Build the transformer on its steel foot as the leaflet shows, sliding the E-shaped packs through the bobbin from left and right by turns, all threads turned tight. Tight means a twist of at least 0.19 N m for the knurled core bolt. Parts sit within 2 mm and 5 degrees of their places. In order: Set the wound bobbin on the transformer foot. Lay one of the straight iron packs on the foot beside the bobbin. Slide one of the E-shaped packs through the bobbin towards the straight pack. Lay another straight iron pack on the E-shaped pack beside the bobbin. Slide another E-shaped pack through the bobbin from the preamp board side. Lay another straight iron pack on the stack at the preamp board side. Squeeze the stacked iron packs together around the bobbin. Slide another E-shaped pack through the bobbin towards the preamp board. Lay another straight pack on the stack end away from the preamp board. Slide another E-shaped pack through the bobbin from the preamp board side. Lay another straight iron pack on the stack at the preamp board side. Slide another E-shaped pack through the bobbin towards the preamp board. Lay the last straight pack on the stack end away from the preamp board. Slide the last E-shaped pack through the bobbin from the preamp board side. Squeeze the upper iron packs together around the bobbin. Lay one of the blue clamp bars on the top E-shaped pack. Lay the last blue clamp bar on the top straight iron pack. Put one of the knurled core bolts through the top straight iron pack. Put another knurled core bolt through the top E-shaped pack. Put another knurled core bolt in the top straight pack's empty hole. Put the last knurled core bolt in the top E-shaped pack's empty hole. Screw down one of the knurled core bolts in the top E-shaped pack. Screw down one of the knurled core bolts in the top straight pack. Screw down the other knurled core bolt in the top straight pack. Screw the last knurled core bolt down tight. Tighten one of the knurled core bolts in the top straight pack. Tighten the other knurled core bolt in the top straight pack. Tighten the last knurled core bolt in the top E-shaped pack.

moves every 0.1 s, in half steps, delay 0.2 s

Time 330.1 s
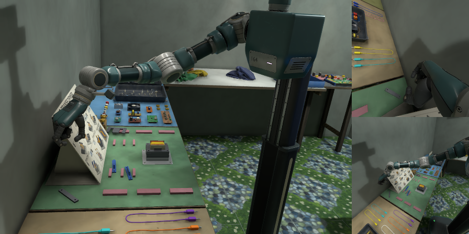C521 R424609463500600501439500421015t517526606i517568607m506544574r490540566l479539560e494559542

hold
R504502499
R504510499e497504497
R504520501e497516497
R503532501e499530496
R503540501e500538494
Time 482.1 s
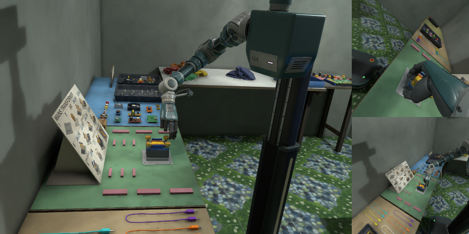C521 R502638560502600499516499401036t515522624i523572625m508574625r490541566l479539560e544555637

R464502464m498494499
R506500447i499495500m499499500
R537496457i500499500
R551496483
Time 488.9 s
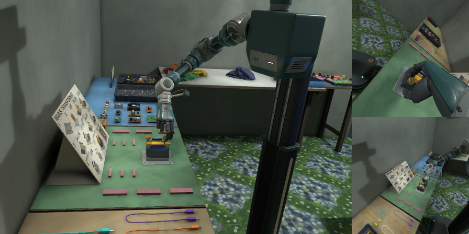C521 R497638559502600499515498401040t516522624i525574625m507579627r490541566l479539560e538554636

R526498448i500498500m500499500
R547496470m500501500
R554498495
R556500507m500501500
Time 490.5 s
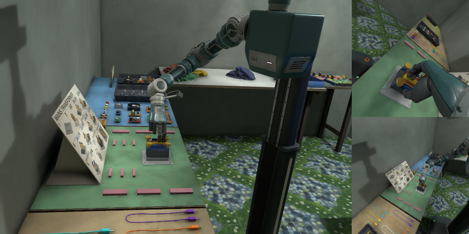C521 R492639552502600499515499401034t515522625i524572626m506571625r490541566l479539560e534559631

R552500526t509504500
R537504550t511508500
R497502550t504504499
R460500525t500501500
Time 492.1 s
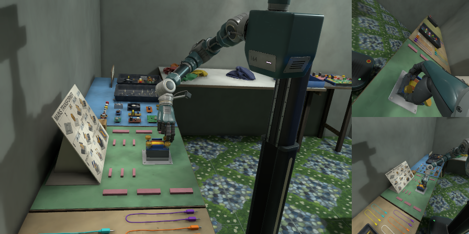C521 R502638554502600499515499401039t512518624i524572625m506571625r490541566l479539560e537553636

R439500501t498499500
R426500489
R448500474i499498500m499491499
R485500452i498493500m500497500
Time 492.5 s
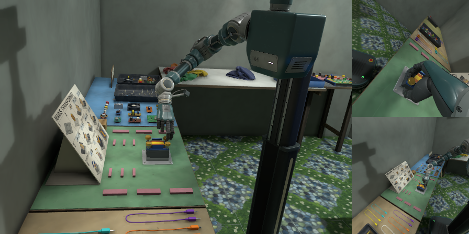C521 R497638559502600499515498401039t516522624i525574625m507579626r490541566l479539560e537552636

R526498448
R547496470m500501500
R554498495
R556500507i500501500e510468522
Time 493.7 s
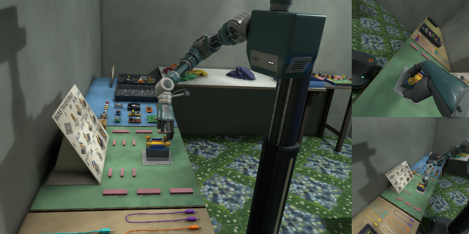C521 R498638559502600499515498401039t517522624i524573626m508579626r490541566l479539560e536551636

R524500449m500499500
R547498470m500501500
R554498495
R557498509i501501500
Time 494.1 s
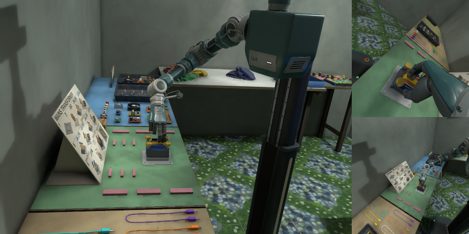C521 R492639552502600499515499401034t515522624i523572625m506571625r490541566l479539560e533558632

R551500518t509504500i501502500
R536504528501498497500t511508500
R498504524m501501500
R465500509t500501500
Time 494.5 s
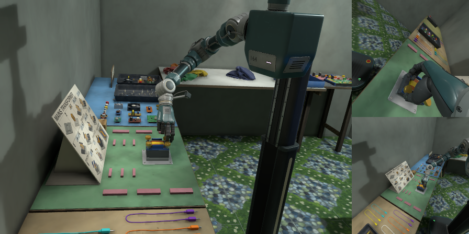C521 R501638553501600499514499401039t512517625i524572625m506571625r490541566l479539560e535552636

R463498497
R482500496t498499500
hold
R504498499
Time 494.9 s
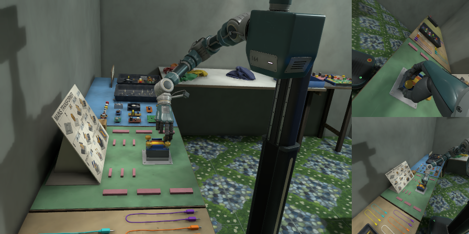C521 R498639556501600499515499401035t516523624i524572625m506572625r490541566l479539560e535553635

hold
hold
R504482494
R505464483
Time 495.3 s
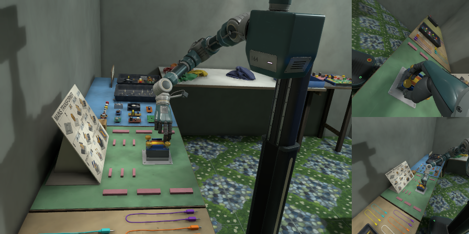C521 R497639556502600499515499401035t515522624i524572625m506572625r490541566l479539560e535553635

R508470457
R512488432
R515502429
R511512443
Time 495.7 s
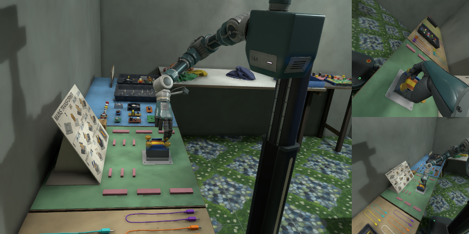C521 R498634552501600500515499401035t515522624i524572625m506572625r490541566l479539560e533552635

R509520467
R505524490
R503516501
hold
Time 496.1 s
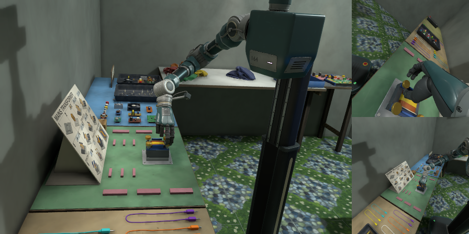C521 R499636540502600500515500401035t515522624i524572625m506572625r490541566l479539560e532562629

R504500499
hold
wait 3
R506498500
R529498504
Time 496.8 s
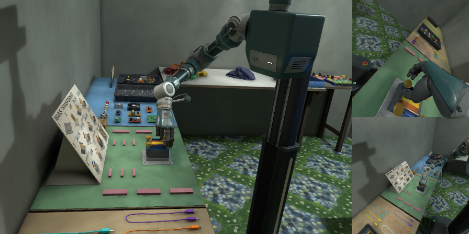C521 R500638540501600500515499401035t515522624i524572625m506572625r490541566l479539560e533563628

R550498508
R537498521
R508500527
R472500517
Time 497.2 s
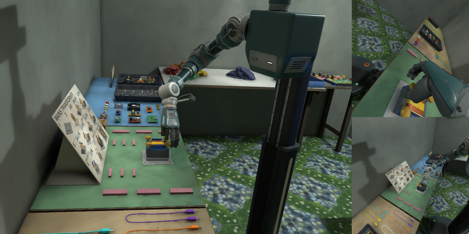C521 R506638541501600500515499401035t515522624i524572625m506572625r490541566l479539560e535561630

R449500499
R434498488
R433500484m498493499
R466500464i498496500m499494499
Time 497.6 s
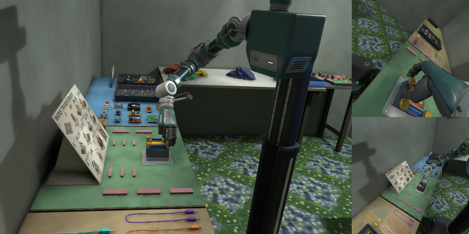C521 R500638544502600499516499401039t515522624i524573625m508579626r490541566l479539560e534559631

R508500446i498494500m500499500
R538498459i500498500
R552498485
R555500506i500501500
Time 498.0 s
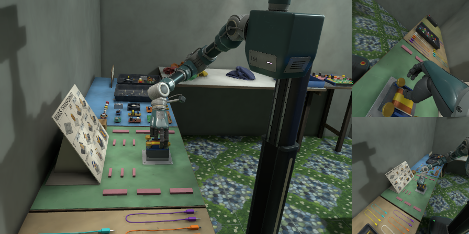C521 R495638536502600500515499401034t515522624i523571625m506571625r490541566l479539560e530566624

R556500514t507503500i500501500
R543500536t511508500
R512498555
R476500540t501501500
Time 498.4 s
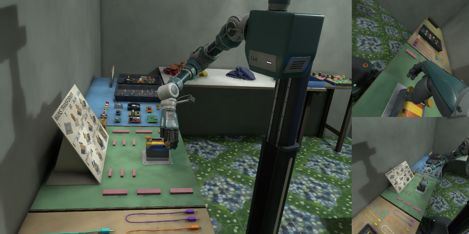C521 R505638538501600500515499401037t514520624i524572625m506572625r490541566l479539560e533564628

R448500510t499499500
R435500490t498499500
R432500482m498493499
R466500464m499494499
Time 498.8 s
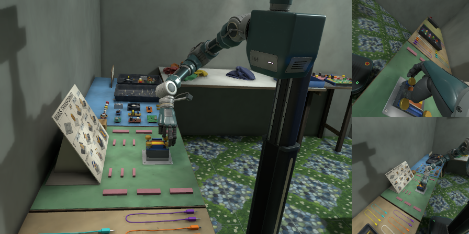C521 R500638544502600499516499401039t516522624i524573625m508579627r490541566l479539560e533559631

R508500446i499495499m500499499
R538498459i500499500
R552498485m500501500
R555500506
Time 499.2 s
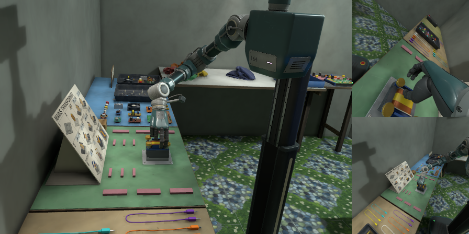C521 R495638536502600500515499401035t515522624i524572625m506571625r490541566l479539560e530566625

R556500514t507503501
R543500536t511508500
R513500555
R476500540t501501500
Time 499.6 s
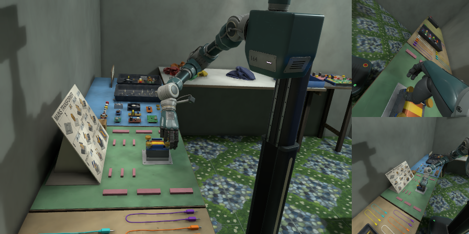C521 R505638538502600500515499401038t514519625i524572625m506572625r490541566l479539560e533563628

R447500511t498500500
R435500490t498499500
R433500484m498493499
R466500464m499494499
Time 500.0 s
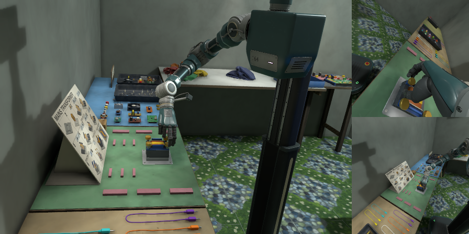C521 R500638544502600499516499401039t516522624i524573626m507579626r490541566l479539560e533558631

R508500446i498495499m500499500
R538498459i499499500
R550498486
R555500504
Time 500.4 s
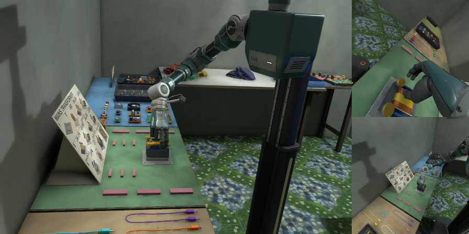C521 R495638536502600500515499401035t515522624i523572625m506571625r490541566l479539560e529565625

R556500514t506503500
R543500536t510508500
R513498555t505506500
R476500540t501501500
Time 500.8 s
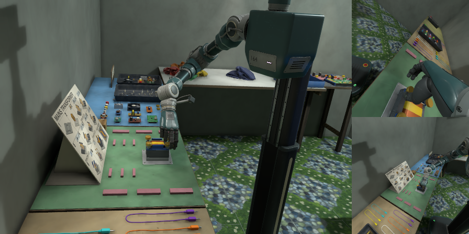C521 R505638538501600499515499401038t514519624i523572626m506572625r490541566l479539560e532563628

R448500510t499500500
R435500490
R433502484m498493499
R466502464
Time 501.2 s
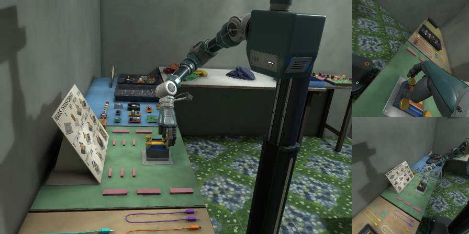C521 R500638544502600499516499401039t516522624i524573626m508579627r490541566l479539560e532558631

R508500446i500495499
R538496459i500499500m500501500
R552496485m500501500
R555500504
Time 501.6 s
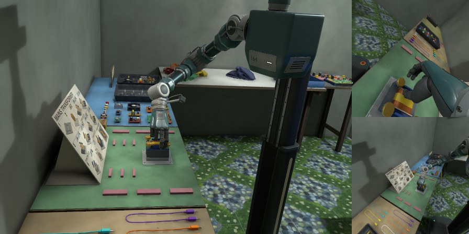C521 R495639536502600500515499401034t516522624i524571625m506571625r490541566l479539560e529565625

R556500514
R543500536t510508501
R513500555t505506500
R476500539t501501500
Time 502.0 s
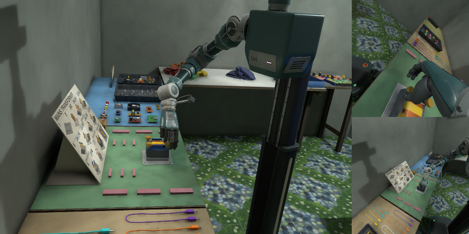C521 R504638537501600500515500401040t512517624i523572626m506572625r490541566l479539560e532562628

R448500510t499500500
R435500492t498499500
R434500483m499493499
R466500464m500494499
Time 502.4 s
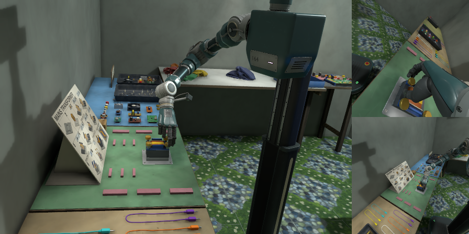C521 R500638544502600499516499401039t516522625i524573626m507579627r490541566l479539560e531557631

R506500447i499495499m500499500
R538498459i500499500
R551496483m500501500
R555500506
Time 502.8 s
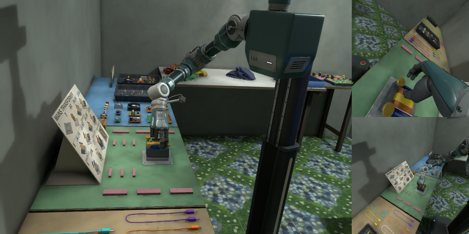C521 R495638536502600499515499401035t515522625i523571625m506571625r490541566l479539560e529564625

R557500509t507503500
R542500504t511508500
R516498498t507508500
Rt501502500
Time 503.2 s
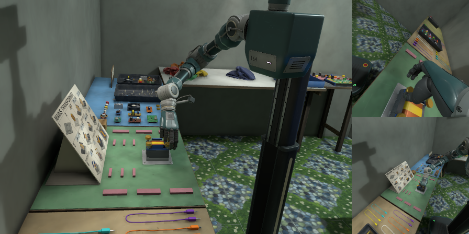C521 R505638537501600500515499401038t514519625i523572626m506572625r490541566l479539560e531562628

Rt499499500
Rt498498500
hold
R504500516
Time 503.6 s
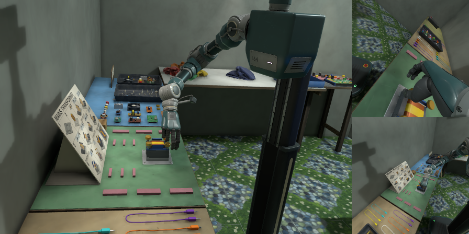C521 R506638537502600500515499401035t516522624i523572626m506572625r490541566l479539560e532562628

R504500545
R491500550
R463498526
R444500499
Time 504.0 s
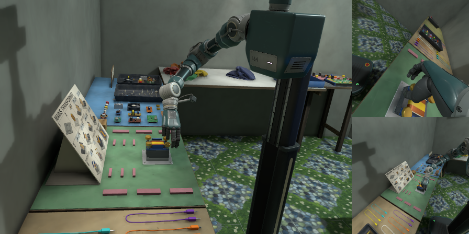C521 R506638543501600500515500401035t515522624i523572626m506572625r490541566l479539560e532558631

R429500487m499495499
R448500474m498491498
R485500452i498493499m499497499
R526500448i500498499
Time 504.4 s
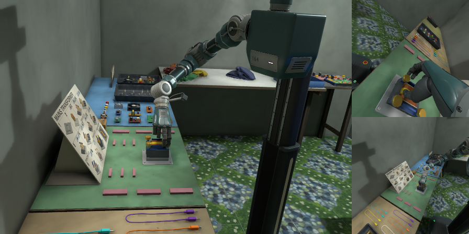C521 R494638542501600499516499401038t515521625i524576626m507573625r490541566l479539560e530559629

R547498470m501501501
R554498495
R557500509t503502500m500501500
R552500526t509506500
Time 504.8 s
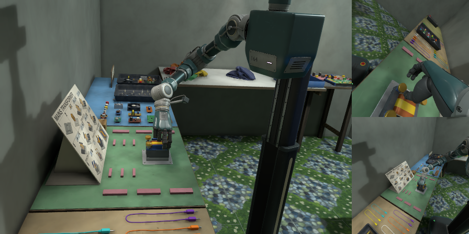C521 R498638535501600500515500401038t509519624i524572625m506572625r490541566l479539560e529564625

R530498549t509510500e516454537
R494498549t502503500
R459500523
R440500498t498499500
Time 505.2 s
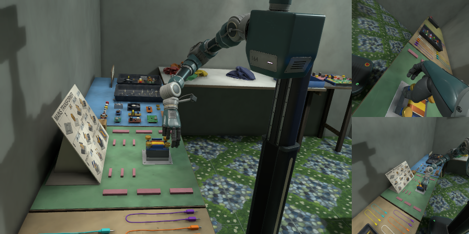C521 R506638543501600500515500401034t516523624i524572625m506572625r490541566l479539560e532558631

R430500489t499499500m499496500
R451502475m499492499
R485500452m500497500
R524500449m500499500
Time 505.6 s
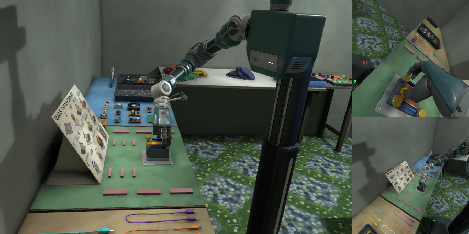C521 R494638542502600499516499401038t515522625i525576626m506573626r490541566l479539560e530559629

R547498470m500501500
R554498497
R557498509
R552500526t510505500
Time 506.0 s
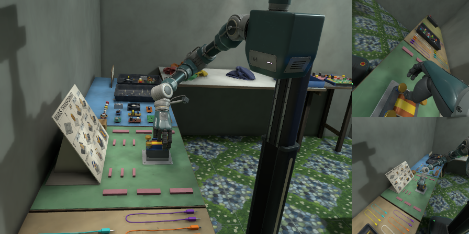C521 R498638535501600500515500401038t509519624i524572625m506572625r490541566l479539560e529565625

R532500548t509509500
R494500549t502503500
R459500523t499500500
R440500498
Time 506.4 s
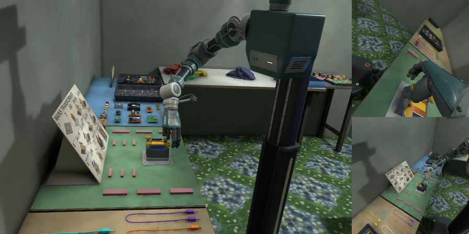C521 R506638541501600500515500401035t516521624i524572625m506572625r490541566l479539560e532558631

R428498490m499496499
R451500475m499492498
R485500452i498493500
R526500448m500500501
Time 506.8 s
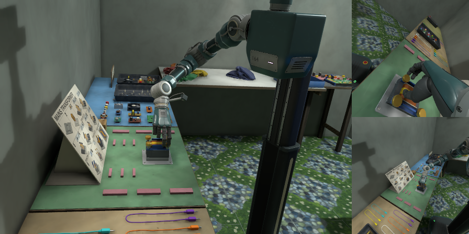C521 R494638543501600499516499401038t515522625i525576626m506573625r490541566l479539560e529559629

R547498470i499500500m500501500
R554498497m500501500
R557500509i500501500
R552500526t511504500
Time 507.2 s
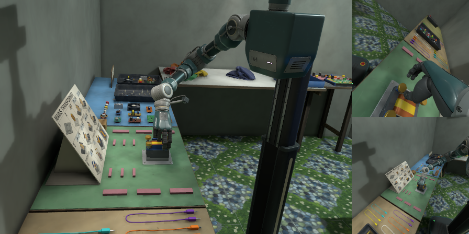C521 R498638535501600500515500401038t508519624i523572625m506572625r490541566l479539560e529564625

R535500549t513509500
R495498551t504504500
R460500525t499501500
R440500498
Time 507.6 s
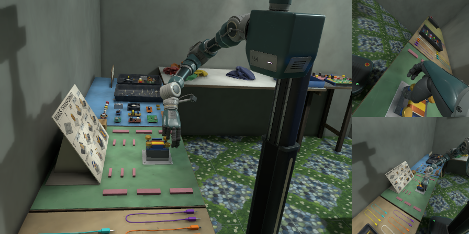C521 R506638543501600500515500401035t517522624i523572626m506572625r490541566l479539560e531557631

R428500488
R448500474t499499500i500499500m499491499
R485500452i499493499m500497500
R526500448
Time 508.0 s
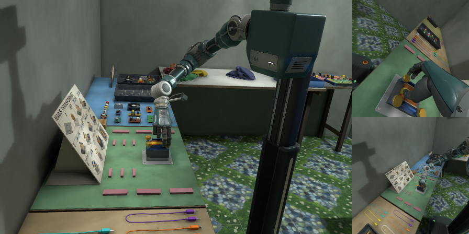C521 R494638543501600499516499401038t516522624i524576626m506573625r490541566l479539560e529559629

R547498470i500499500m500501500
R554496495i500501500
R558500509t503502500
R552502526t511504501
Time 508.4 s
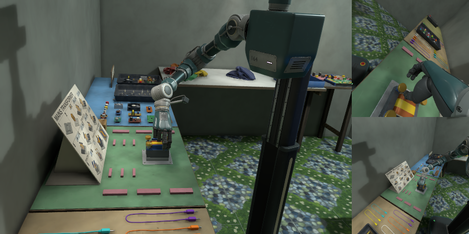C521 R498638535501600500515500401037t509519624i524571625m506572625r490541566l479539560e528564625

R538504552t516508501
R497500550t507505500
R459498523t500501500
R440500498t497499500
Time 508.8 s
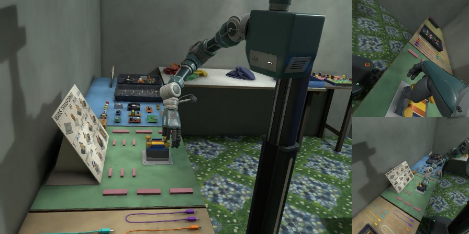C521 R506639543501600500515500401035t517522625i524572625m506572625r490541566l479539560e531557631

R428500488
R448500474m499492498
R485500452i498493499m500497499
R527500450i499497500
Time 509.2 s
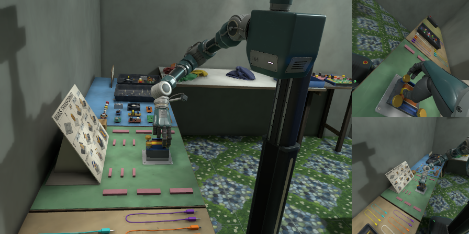C521 R494639542501600499516499401038t515522625i525576626m506573626r490541566l479539560e529558629

R547496472i500499500m500501500
R554496495
R556500507i500501500
R549502518t511504500
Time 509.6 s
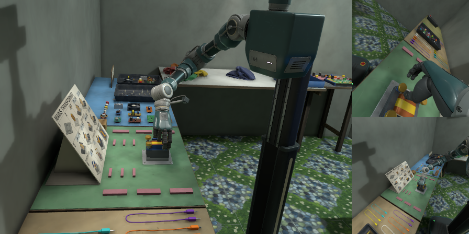C521 R498638535501600500515500401038t509519624i524571625m506572625r490541566l479539560e528563625

R532502529t516508500
R494498524t506506499
R467500508t500501500
R463500497t497499500
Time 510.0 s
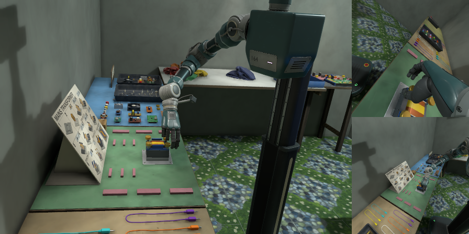C521 R505638540501600500515500401035t517522624i524572625m506572625r490541566l479539560e530559630

R482500496
hold
hold
hold
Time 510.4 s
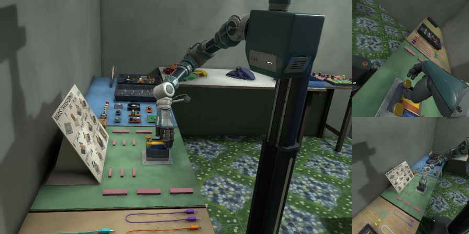C521 R499639540502600500515499401035t515522624i523572625m506572625r490541566l479539560e529559629

hold
R493480498
R482464496
R452470492
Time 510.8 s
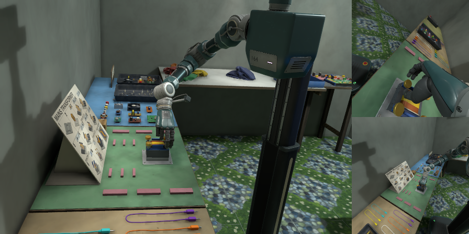C521 R500638540502600500515499401036t515522624i523572625m506572625r490541566l479539560e529559629

R427486486
R421500486
R432508488
R461520493
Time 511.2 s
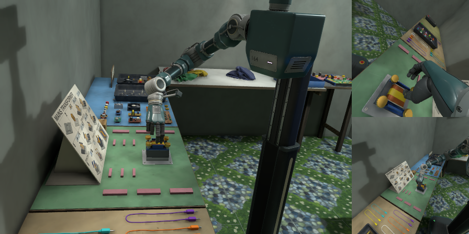C521 R487633538501600500515499401036t515522624i523572625m506572625r490541566l479539560e525560626

R490526497
R504518499
hold
R502500499
